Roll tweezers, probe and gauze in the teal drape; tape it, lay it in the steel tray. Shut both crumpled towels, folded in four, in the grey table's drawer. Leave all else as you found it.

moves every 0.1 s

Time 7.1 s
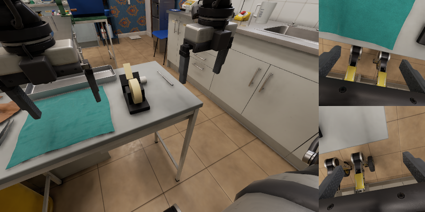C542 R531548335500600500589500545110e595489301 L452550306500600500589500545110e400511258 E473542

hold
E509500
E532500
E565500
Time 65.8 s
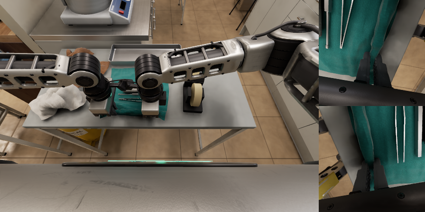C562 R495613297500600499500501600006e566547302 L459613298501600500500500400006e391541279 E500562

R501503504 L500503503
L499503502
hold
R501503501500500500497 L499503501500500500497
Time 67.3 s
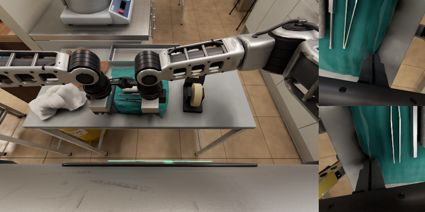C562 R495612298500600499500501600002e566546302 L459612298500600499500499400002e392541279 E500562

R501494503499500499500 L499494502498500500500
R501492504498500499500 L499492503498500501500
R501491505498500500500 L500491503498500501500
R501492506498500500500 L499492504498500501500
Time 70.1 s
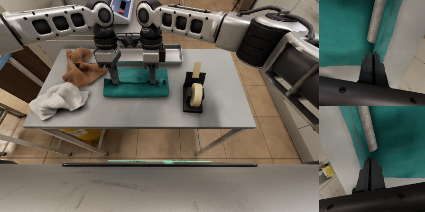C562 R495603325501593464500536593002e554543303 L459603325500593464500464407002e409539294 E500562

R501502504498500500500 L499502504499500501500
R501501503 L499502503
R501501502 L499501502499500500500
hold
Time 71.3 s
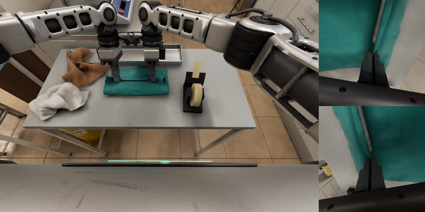C562 R495606329500592460500540592002e547544302 L459606329500591460500460409002e414540297 E500562

R501502503
hold
hold
R501500500500500500518 L498500501500500501518
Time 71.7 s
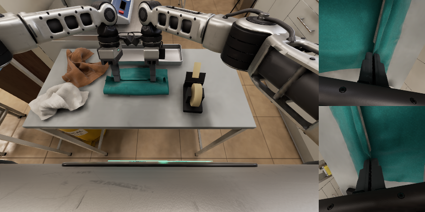C562 R495606330501591459500541591002e545544302 L459606329500591459500459409002e415540297 E500562

hold
R501501501
L500500500
hold
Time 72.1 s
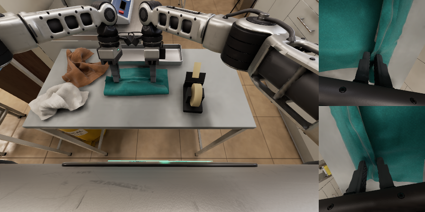C562 R495606330501591459500541591020e545544302 L459606330499591459501459409020e415540297 E500562

hold
hold
hold
R500498502 L500498502
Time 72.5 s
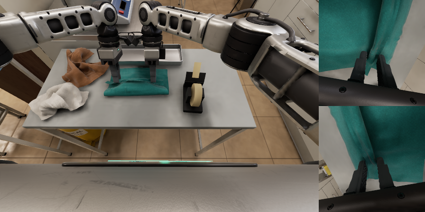C562 R495606330501591459500541591020e545544302 L459606330499591459501459409020e415540297 E500562

R499495505501499500500 L501495505501500499500
R499491507503499500500 L501492508503500499500
R499489508504500500500 L501489509504500500500
R500487507504501501500 L501487507504500500500
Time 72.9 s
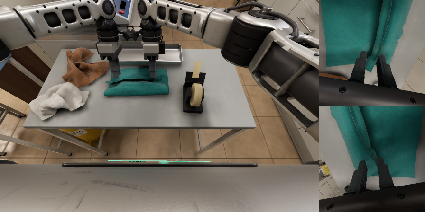C562 R495602333501593463500537593020e545542303 L459602333500593463501463407020e415539297 E500562

R500486505504500501500 L500487505504501499500
R500487502506500500500e512490504 L500487502505500499500
R500487500507500500500e516487504 L500486500507500500500
R500486498507500500500e515491503 L500486498508500500500
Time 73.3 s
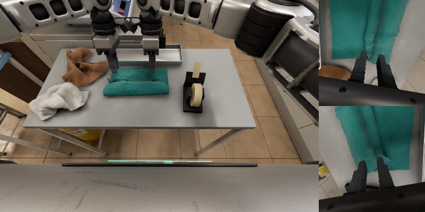C562 R495596334500596472499528596020e550537304 L459595334500596472500472404020e412535296 E500562

R500487496507500500500e515493502 L500487497507500500500
R500490496505500500500 L500490496505500500500
R501493497503500500500 L500494497503500500500
L500497498
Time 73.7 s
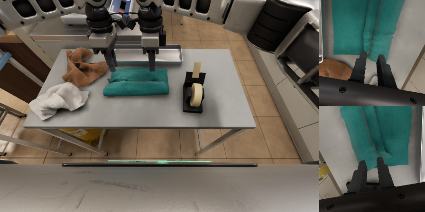C562 R495592332500598479499521598020e555535305 L459592332500598479500479402020e407533294 E500562

hold
hold
hold
R499500499501500501540 L500501499501500499540
R499501497502500502540 L501501498502500498540
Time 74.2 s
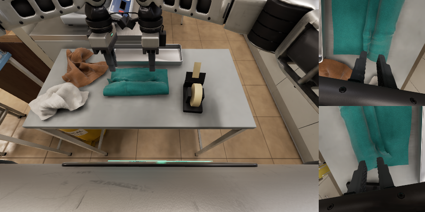C562 R495592332499598480499520598028e556535305 L459592332501598479500479402020e407533294 E500562

R499502495502501504540 L502502495503499496540
R498503494503501506540 L503503493503499494540
R497504492505501507540 L504504492505499493540
R495506491506501508517 L505505491506499491521
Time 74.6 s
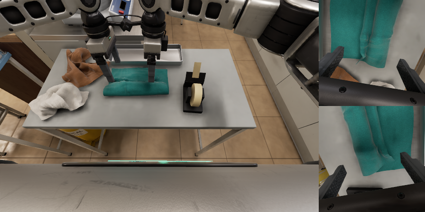C562 R494593329491598485499515599102e563536304 L461593329509598485500485401100e402534290 E500562

R495507492506501509500 L506507491506499491500e483503486
R495507493506501510500 L506508493506499491500
R495508494506501510500 L506508495506499491500
R495509495506501509500 L506509496506499491500
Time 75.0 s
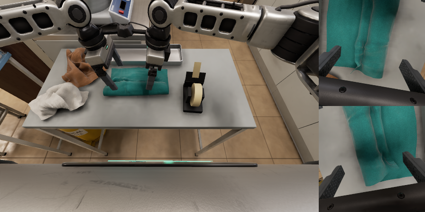C562 R491596326477597495499505600110e571541302 L463596326523597495500495400110e395536284 E500562

R495510497505501507500 L506510498505499493500
R496511499503500505500 L505511499503500495500
R496513500 L505512499501500497500
R495515500 L505514499
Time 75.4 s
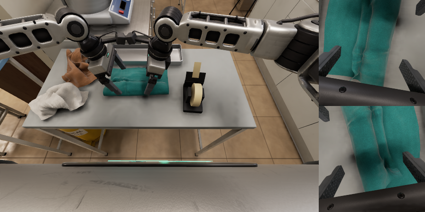C562 R489601325469595500499500600110e574545301 L466601325531595500500500400110e393539281 E500562

R494517499 L505517499
R494517499e493505500 L506517500
R495516499 L505516499
R495514500 L504514500
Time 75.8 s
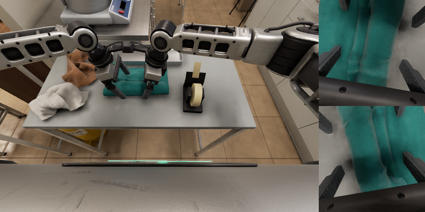C562 R487608325469595499499500600110e571548301 L468608325531595500500500400110e395543282 E500562

R497510500 L503510500
R498506500 L502506500
hold
L500501500
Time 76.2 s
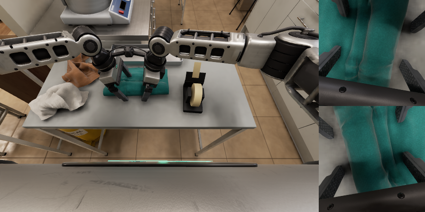C562 R486612325469595499499500600110e570550300 L469612325531595500500500400110e396544282 E500562

L500500500
hold
R500500500500500500497 L500500500500500500497
R500500499 L500499499
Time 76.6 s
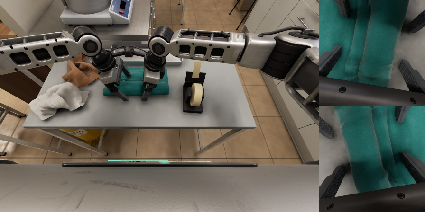C562 R486612325469595499499500600107e570550300 L469612325531595500500500400107e396545282 E500562

R500499498500500500497 L500499498
R500499498 L500499498500500500497
R500499498500500500497 L500500498
L500500499500500500497
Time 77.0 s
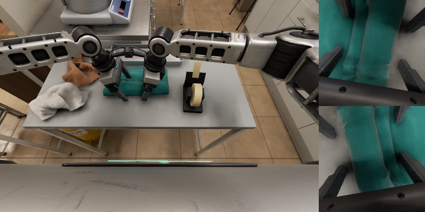C562 R486611324469595499499500600101e570549300 L469611324531595500500500400101e395544282 E500562

R500500500500500500497
L500500500500500500497
R500500500500500500497
L500500500500500500497
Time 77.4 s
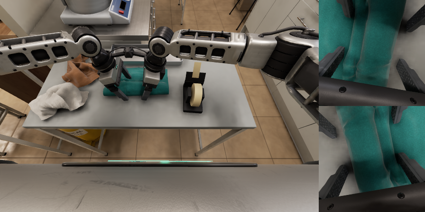C562 R486611324469595499499500600095e570549300 L469611324531595500500500400098e395544282 E500562

R500500500500500500497
L500500500500500500497
R500500500500500500497
L500500500500500500497
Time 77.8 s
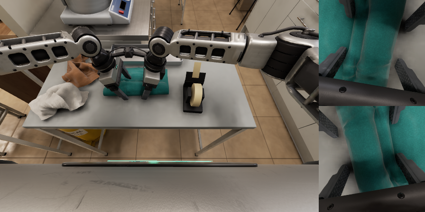C562 R486611324469595500499500600089e570549300 L469611324531595500500500400089e395544282 E500562

hold
R500500500500500500497 L500500500500500500497
hold
R500500500500500500497 L500500500500500500497
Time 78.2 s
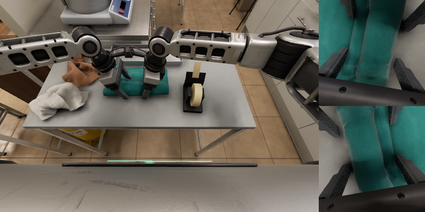C562 R486611324469595500499500600083e570549300 L469611324531595500500500400083e395544282 E500562

hold
R500500500500500500497 L500500500500500500497
hold
R500500500500500500497 L500500500500500500497
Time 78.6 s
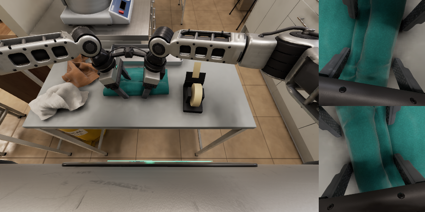C562 R486611324469595500499500600077e570549300 L469611324531595500500500400077e395544282 E500562

hold
R500500500500500500497 L500500500500500500497
hold
L500500500500500500497
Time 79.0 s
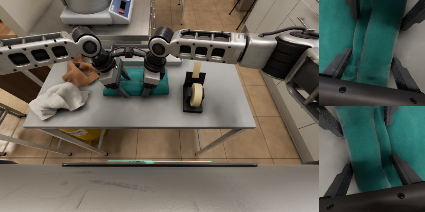C562 R486611324469595500499500600074e570549300 L469611324531595500500500400071e395544282 E500562

hold
R500500500500500500497 L500500500500500500497
hold
R500500500500500500497 L500500500500500500497
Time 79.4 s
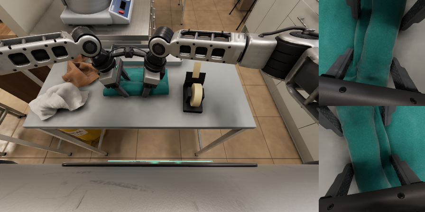C562 R486611324469595500499500600068e570549300 L469611324531595500500500400065e395544282 E500562

hold
R500500500500500500497
hold
R500500500500500500497 L500500500500500500497
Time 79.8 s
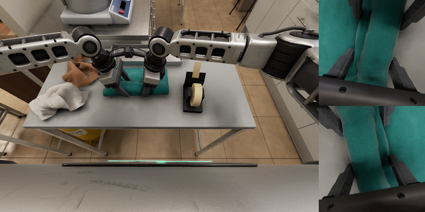C562 R486611324469595500499500600065e570549300 L469611324531595500500500400065e395544282 E500562

hold
R500500500500500500497 L500500500500500500497
hold
R500500500500500500497 L500500500500500500497
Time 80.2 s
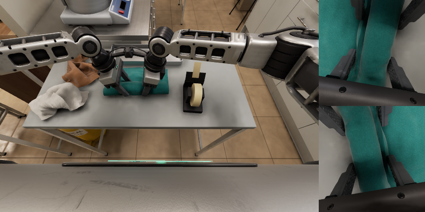C562 R486611324469595499499500600056e570549300 L469611324531595500500500400056e395544282 E500562

hold
R500500500500500500497 L500500500500500500497
hold
R500500500500500500497 L500500500500500500497
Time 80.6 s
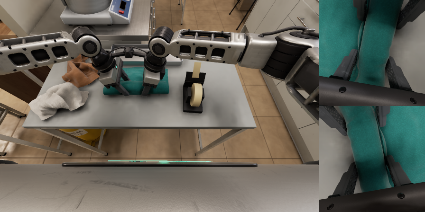C562 R486611324469595499499500600050e570549300 L469611324531595500500500400050e395544282 E500562

hold
R500500500500500500497 L500500500500500500497
hold
R500500500500500500497 L500500500500500500497
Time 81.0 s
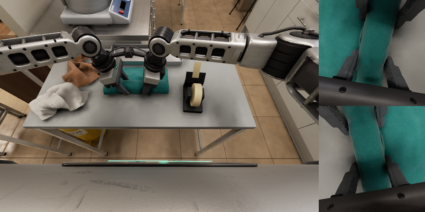C562 R486611324469595499499500600045e570549300 L469611324531595500500500400045e395544282 E500562

hold
R500501500500500500497 L500500500500500500497
hold
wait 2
R500500500
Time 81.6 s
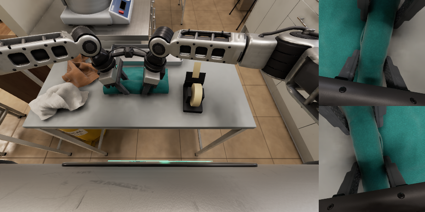C562 R486611324469595499499500600043e570549300 L469611324531595500500500400044e395544282 E500562

R500500499499500500500 L500500500499500500500
R500500498497500500500 L500500499497500500500
R500499498496500500497 L500499498496500500497
R500497497494500500500 L500498497494500500500
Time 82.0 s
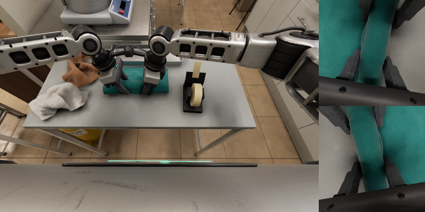C562 R486611323469595496499504600038e570550300 L469611323531595496500496400040e396544282 E500562

R500497496493500500497 L500497496493500500500
R500497495492500500500 L500496495492500500497
R500497495490501500497 L500496494491500500500
R500497495490500500500 L500497495490500500497
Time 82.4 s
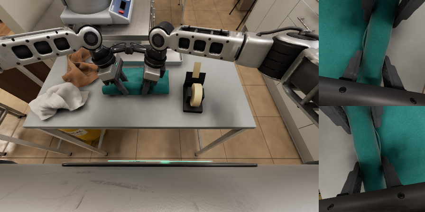C562 R486610321469594484500517599035e568550300 L469609321531594484500483401036e398544284 E500562

R500496495490500500500 L500497495490500500500
R500496495490500500500 L500496494490500500500
R500496494490500500500 L500496494490500500500e507499506
R500497495490500500500 L500497495490500500500e507498506
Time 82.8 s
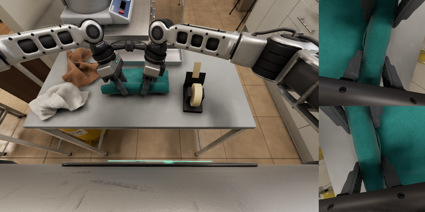C562 R486608319469590469500532595035e566551300 L469608319531590470500468405035e400545287 E500562

R500497495490500500500 L500497495490500500500
R500497495490500500500 L500498494490500500500
R500497494490500500500 L500498494490500500500
R500497494490500500500 L500497495490500500500
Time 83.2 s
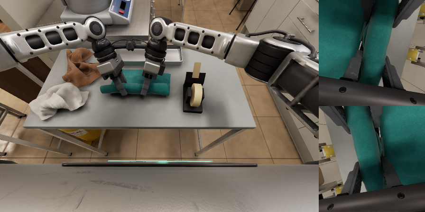C562 R486607316469584456500546589035e562552300 L469607316531584456500454411035e404545289 E500562

R500497495490500500500 L500497495490500501500
R500498495491500500500 L499498495490500501500
R500498495491500500500 L499498495490500500500
R500498495490500500500 L500498495490500500500
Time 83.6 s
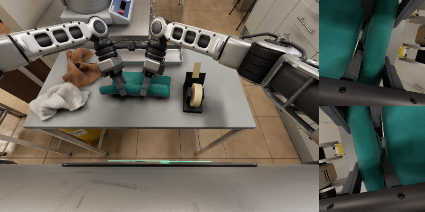C562 R486606314469577444500559581035e558554300 L469606314531577444500441419035e407547291 E500562

R500498495490500500500 L500498495490500500500
R500498495490500500500 L500498495490500500500
R500498495490500500500 L500498495491500500500
R500498495491500500500 L500499495491500500500
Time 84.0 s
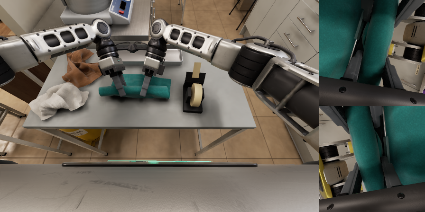C562 R486605312469567432500571570035e554555299 L469605312531567433500429429035e411549292 E500562

R500499496493500500500 L500499496492500500500
R500500497494500500500 L500499497494500500500
R500500497495500500500 L500500498496500500500
R500500498497500500500 L500500498497500500500
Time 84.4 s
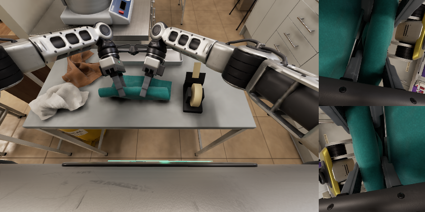C562 R486605310469560426500578563035e550556298 L469605310531560427500423437035e414551293 E500562

R500499499498500500500 L500500499498500500500
hold
R500500500
L500500500
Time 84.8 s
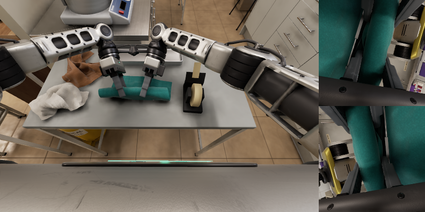C562 R486604310469559425500579562035e550556298 L469605310532559426500422438035e414551293 E500562

hold
hold
hold
hold
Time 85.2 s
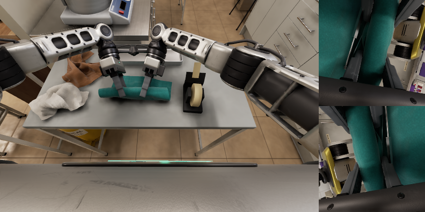C562 R486604310469559425500579562035e550556298 L469605310531559426500422438035e414551293 E500562

hold
hold
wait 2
R500500501501500500500 L500500501501500501500
R500500502503500500500 L500500502503500501500
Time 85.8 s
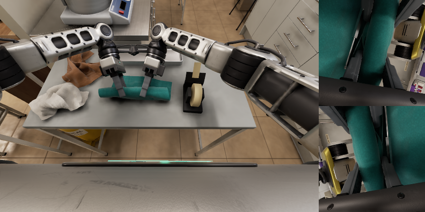C562 R486604310469560426500578563035e550556298 L469605310531560426501422437035e414551293 E500562

R500500503505500500500 L500500503504500500500
R501501504506499499500 L500501504505500500500
R501501505507499500500e507494503 L500501505507500500500
R500501504507500500500e509494503 L500501505508500500500
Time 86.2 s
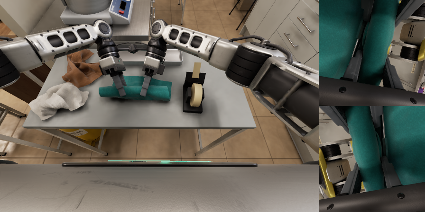C562 R486605312469567432499571570035e552555299 L469605312531566432500428430035e412550293 E500562

R500501504508500500500 L500501505508500500500
R500502505508500500500 L500501505508500500500e493493499
R500502504508500500500 L500502504508500500500
R500502504509500500500 L500502504508500500500
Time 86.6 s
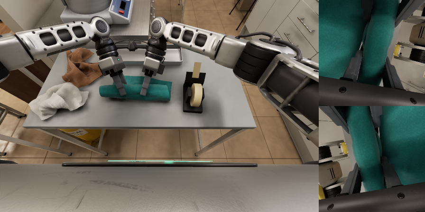C562 R486605314470575441500562579035e556553300 L469606314531574441500438422035e409547292 E500562

R500501504509500500500 L500501504509500500500
R500501504508500500500 L500501504509500500500
R500502504508500500500 L500502504508500500500
R500502505508500500500 L500502504508500500500
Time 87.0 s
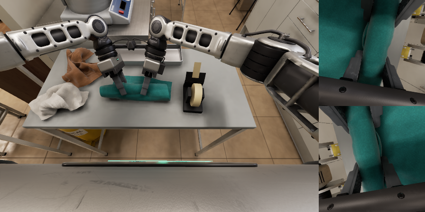C562 R486606316469582451500551586035e560552300 L469606316531582451500449414035e406546290 E500562

R500502505508500500500 L500502505508500500500
R500502505509500500500 L500502505508500500500
R500503504509500500500 L500503504508500500500
R500503504508500500500 L500503504509500500500
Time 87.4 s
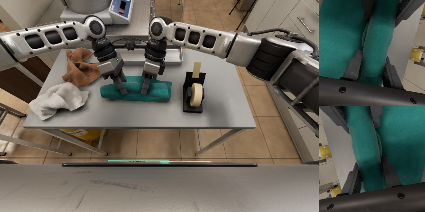C562 R486607318470588463500539592035e563551300 L469607318531587462500460408035e403545289 E500562

R500503504508500500500 L500503504509500500500
R500504503508500500500 L500504503508500500500
R500504503507500500500 L500504502507500500500
R500504502506500500500e504496501 L500504502506500500500
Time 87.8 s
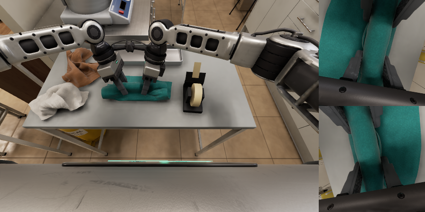C562 R486609319469591473499528596035e566551300 L469609319530591473500472404035e400545286 E500562

R500504501505500500500 L500504501504500500500
R500503501503500500500 L500503500503500500500
L500502500
R500501500501500500500 L500501500501500500500
